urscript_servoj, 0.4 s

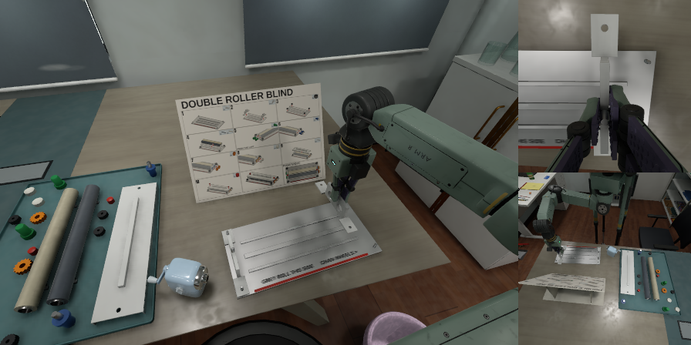R joints 78 99 -86 109 -80 92 11, 657 -187 858, -1 0 -100, 33 -94 0, 7. Torso joints 612. Base. Head 2 45. Camera 238 2 1345, 71 2 -70, 3 -100 0
servoj([1.3695, 1.7318, -1.4958, 1.8964, -1.3892, 1.5975, 0.1974])
rq_move(239)
set_torso([0.612])
set_base([0.000, 0.000, 0.0000])
set_head([0.0313, 0.7801])

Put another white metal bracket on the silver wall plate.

servoj([1.3693, 1.7233, -1.5128, 1.8331, -1.4122, 1.5926, 0.1327])
rq_move(255)
set_base([0.000, 0.000, 0.0003])
set_head([0.0335, 0.7812])
